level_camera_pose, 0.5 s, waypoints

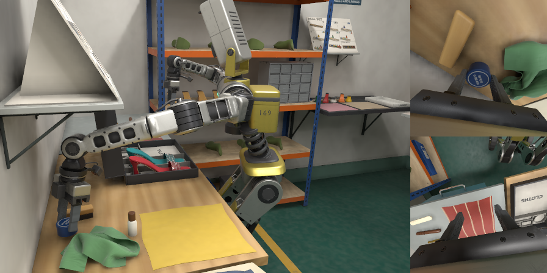R -165 349 1668, -9 100 -3, 30 0 -95, 70. L -356 494 783, -15 98 -16, 74 0 -67, 51. Base. Camera 531, 1 30 95, 100 -2 0
R459587667491600497530500405070 L411623446485598484574500433051 B500500500

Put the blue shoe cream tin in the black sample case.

R459587667490599496530499405070 L416606463488598481585500447041
